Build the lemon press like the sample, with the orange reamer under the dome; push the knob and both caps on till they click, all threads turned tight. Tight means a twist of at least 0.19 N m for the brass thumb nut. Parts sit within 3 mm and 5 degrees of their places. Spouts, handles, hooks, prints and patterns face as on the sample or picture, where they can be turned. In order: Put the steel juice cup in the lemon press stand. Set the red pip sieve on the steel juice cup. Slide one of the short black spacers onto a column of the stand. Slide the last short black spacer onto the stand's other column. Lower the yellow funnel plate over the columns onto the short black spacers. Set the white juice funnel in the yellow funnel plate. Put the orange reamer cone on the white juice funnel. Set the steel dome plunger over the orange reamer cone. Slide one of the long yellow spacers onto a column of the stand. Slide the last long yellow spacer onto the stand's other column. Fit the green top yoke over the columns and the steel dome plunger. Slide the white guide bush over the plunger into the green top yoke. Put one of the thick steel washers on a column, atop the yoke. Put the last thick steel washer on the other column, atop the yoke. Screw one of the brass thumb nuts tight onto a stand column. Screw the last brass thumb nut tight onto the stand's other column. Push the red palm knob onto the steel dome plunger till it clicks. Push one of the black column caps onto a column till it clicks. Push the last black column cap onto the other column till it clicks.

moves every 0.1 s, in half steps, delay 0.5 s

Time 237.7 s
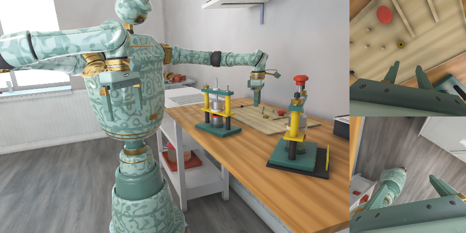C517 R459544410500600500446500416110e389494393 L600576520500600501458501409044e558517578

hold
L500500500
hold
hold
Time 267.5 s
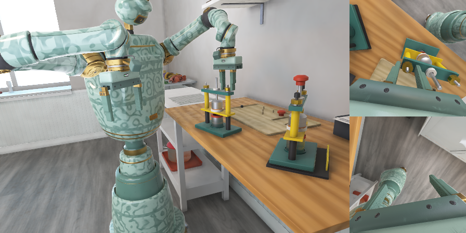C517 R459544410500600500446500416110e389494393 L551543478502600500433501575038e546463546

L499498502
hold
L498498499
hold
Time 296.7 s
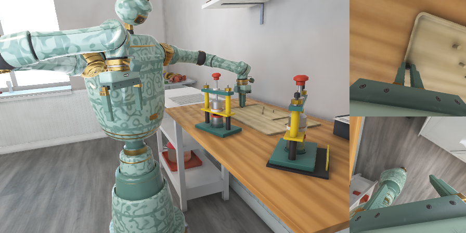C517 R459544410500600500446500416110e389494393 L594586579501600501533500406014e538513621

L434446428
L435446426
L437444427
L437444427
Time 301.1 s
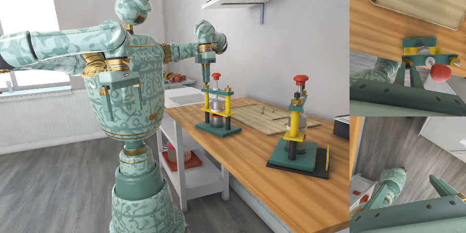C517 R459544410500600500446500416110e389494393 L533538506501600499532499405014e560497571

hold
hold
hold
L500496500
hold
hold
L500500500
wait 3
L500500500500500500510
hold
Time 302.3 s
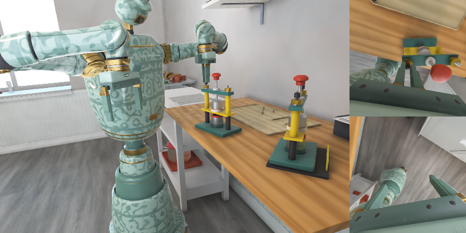C517 R459544410500600500446500416110e389494393 L533538506501600499532499405014e560497571

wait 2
L499490502
L499466502
L505458515
L520480545
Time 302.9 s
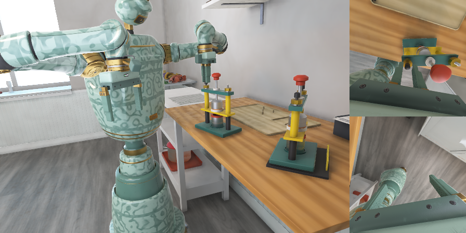C517 R459544410500600500446500416110e389494393 L533538505501600499532499405024e560497571

L532512571
L538542579
L537560576502498501500
L534566573
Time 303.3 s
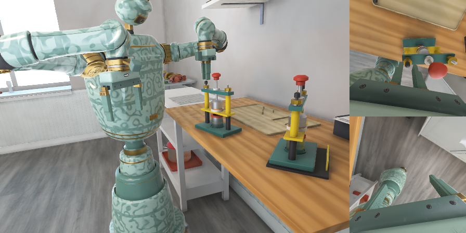C517 R459544410500600500446500416110e389494393 L533532507501600499532499405024e559493572

L534566573
L536566574
L537566575
L536566574501498498500
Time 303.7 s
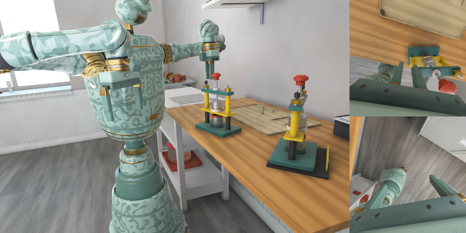C517 R459544411500600500446500416110e389494393 L541540522500600499533499406024e556500591

L533566575
L535566576
L536564574
L534562571
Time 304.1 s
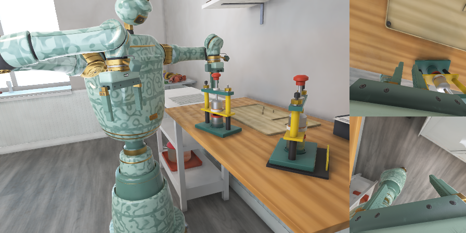C517 R459544411500600500446500416110e389494393 L549554538500600500533500406024e548509610

L532556566
L524546553
L517532536
L510518520
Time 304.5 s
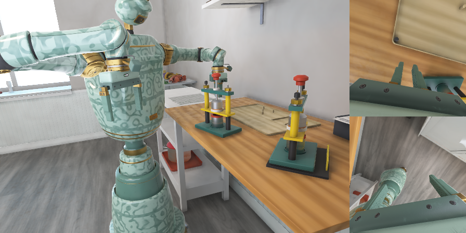C517 R459544410500600500446500416110e389494393 L556569555500600500534500406024e536508624

L505508510500498500500
L501502504
hold
hold
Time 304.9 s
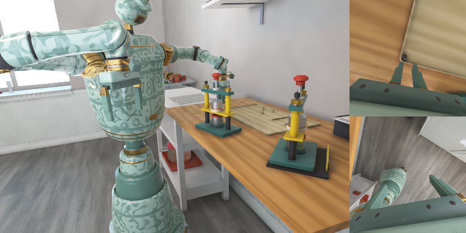C517 R459544411500600500446500416110e389494393 L562579566500600501533500406024e531506629

hold
hold
L498516499499500497500
L496534501
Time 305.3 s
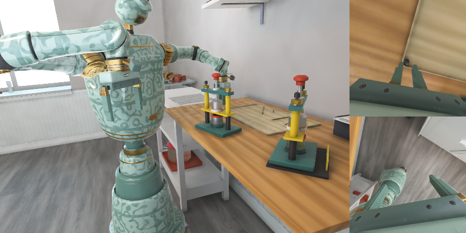C517 R459544410500600500446500416110e389494393 L562580568500600501534500406024e530506629

L495538502
L497530501
L500516500
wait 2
L497500501500500500476
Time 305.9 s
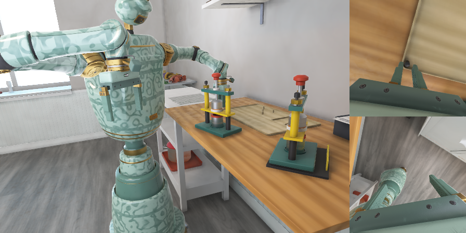C517 R459544410500600500446500416110e389494393 L562586568501600500534500406024e530507629

hold
L500500500
hold
hold
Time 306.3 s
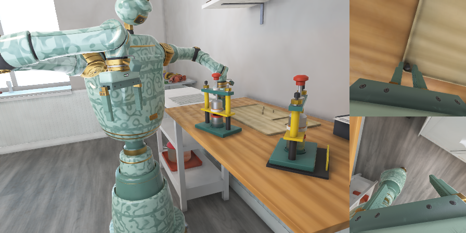C517 R459544410500600500446500416110e389494393 L562588568501600500534500406024e531507628

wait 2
L499474497
L498450489
L494436462
L490432433
L489432418
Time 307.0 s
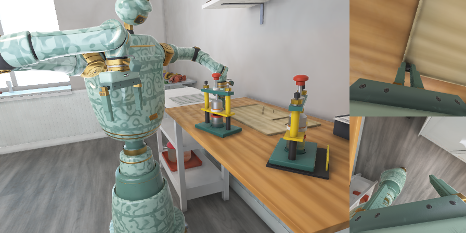C517 R459544410500600500446500416110e389494393 L562588568501600500534500406014e531507628

L488432413499502502500
L486432413
L486432413
L486434413
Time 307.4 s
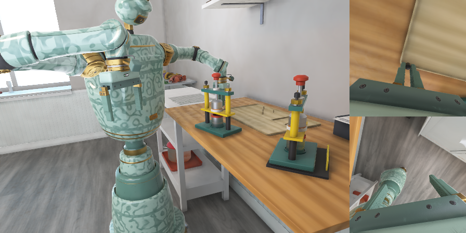C517 R459544411500600500446500416110e389494393 L561577562502600500534499406014e534508626

L488434413
L488434413500502500500
L485432414
L485432414
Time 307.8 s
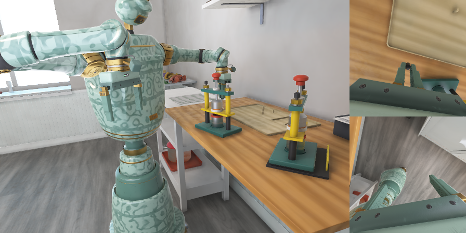C517 R459544411500600500446500416110e389494393 L558563543501600500534499406014e546512612

L487432415
L487434415
L487434415
L485432414500502500500
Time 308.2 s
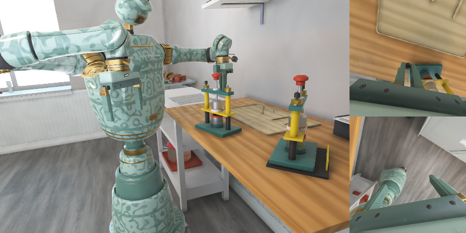C517 R459544410500600500446500416110e389494393 L556548524501600500533499406014e556507593

L485432414
L488434413
L487444415
L489492428
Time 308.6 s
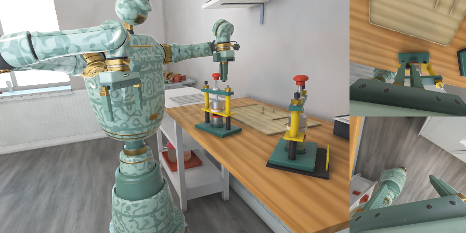C517 R459544410500600500446500416110e389494393 L553534506501600500533500406014e560496573

L492540444
L496562469
L500560489
L500542500497502501500
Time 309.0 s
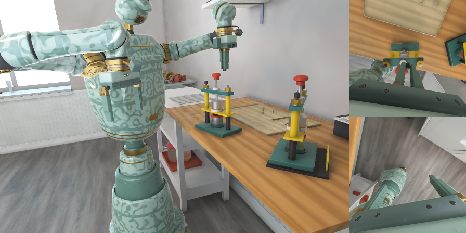C517 R459544410500600500446500416110e389494393 L551520487501600501533500405014e557484553

L499522502
L499508502
hold
hold
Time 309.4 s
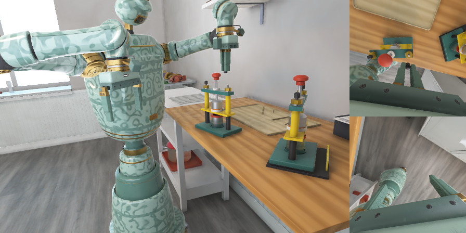C517 R459544410500600500446500416110e389494393 L549527477501600500533500405014e556491546

hold
hold
hold
hold
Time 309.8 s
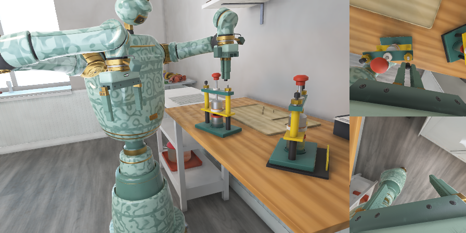C517 R459544410500600500446500416110e389494393 L549532477500600499532499405014e557494547

L501502503
L505504504
L507506505501500498500
L507506505
L505508504
L504510501
L504510501
L502510501
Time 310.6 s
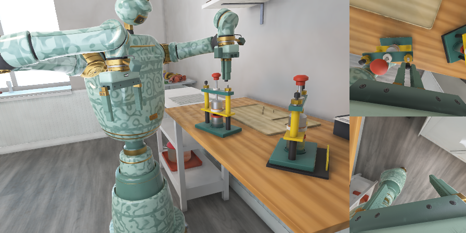C517 R459544410500600500446500416110e389494393 L550533477501600500532499405014e557495547

L501510503
L499510502
L499510502
L500514500
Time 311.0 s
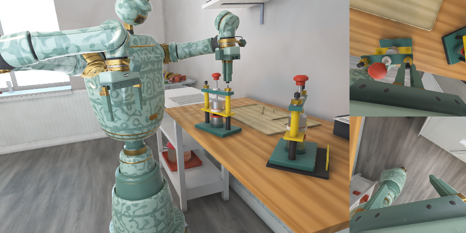C517 R459544410500600500446500416110e389494393 L551535478501600500532499405014e557496548

L502512501
L499500502
hold
hold
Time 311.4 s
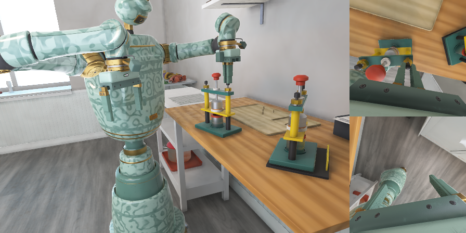C517 R459544410500600500446500416110e389494393 L551537478501600500532499405014e558498548

hold
hold
hold
L501506503
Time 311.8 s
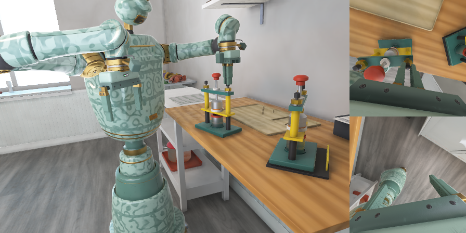C517 R459544410500600500446500416110e389494393 L551537478501600500532499405014e558498548

L501512503
L501518503
L501522503
L501522503
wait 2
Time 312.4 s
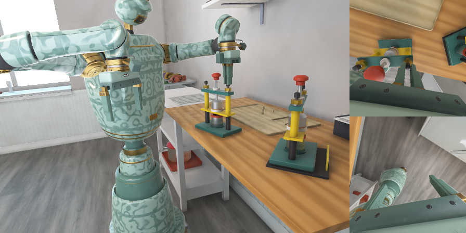C517 R459544410500600500446500416110e389494393 L551537478501600499532499405014e558499548

L501510503
L501498503
L501496503
hold
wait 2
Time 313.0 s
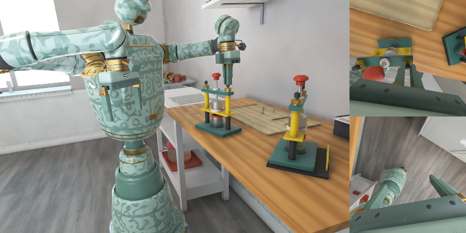C517 R459544410500600500446500416110e389494393 L551538478502600499532499405014e558499548

L499500502
hold
hold
hold
hold
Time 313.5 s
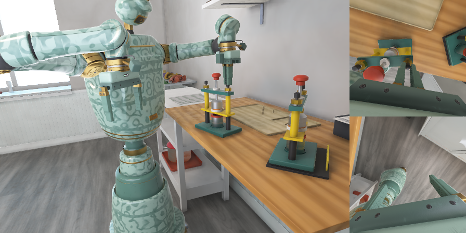C517 R459544410500600500446500416110e389494393 L551538478501600500532499405014e558498548

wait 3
L499500502500500500510
hold
hold
L498484499
L496462499
L476458496502510494500
L446468490504522489500
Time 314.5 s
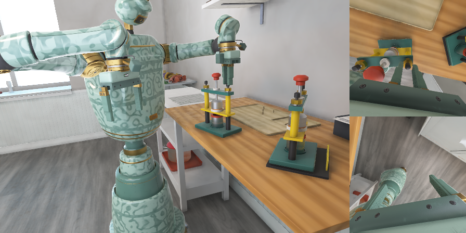C517 R459544410500600500446500416110e389494393 L551538478501600500532499405024e558498548

L426480482505528487500
L420486480503530486500
L418488480501530485500
L419490482501530485540
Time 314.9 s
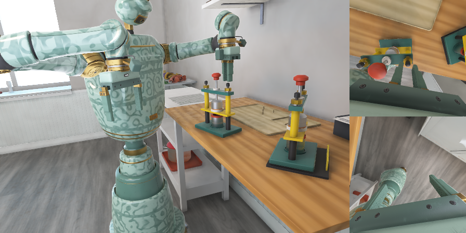C517 R459544410500600500446500416110e389494393 L549532477503600500529499404024e557493547

L422490481501530485540
L423490479499530485540e469484449
L434490483498524489526e473488457
L451492489499518491500e476490466
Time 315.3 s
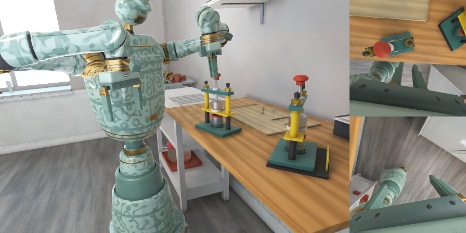C517 R459544410500600500446500416110e389494393 L533528473514599500508499400024e553487538

L468494493499512496500
L482498496499508497500
L492498497
hold
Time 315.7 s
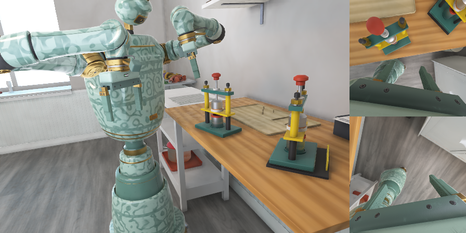C517 R459544410500600500446500416110e389494393 L517526469524597496487499401064e547483528

hold
hold
hold
hold
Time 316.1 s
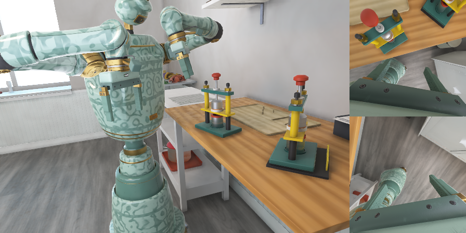C517 R459544410500600500446500416110e389494393 L512526467527596494480499402090e544482525

hold
hold
hold
hold
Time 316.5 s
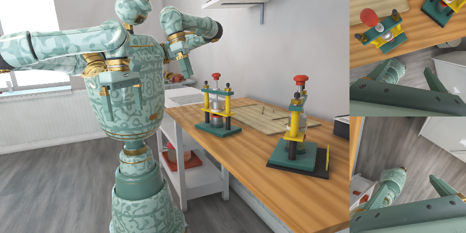C517 R459544410500600500446500416110e389494393 L512526467526596494480499402090e544482525

hold
hold
hold
hold
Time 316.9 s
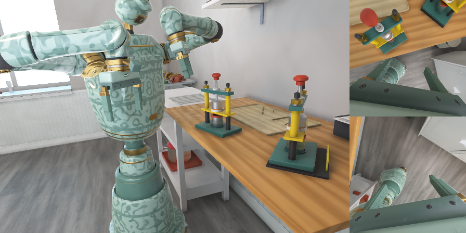C517 R459544410500600500446500416110e389494393 L512526467526596494480499402090e544482525

done
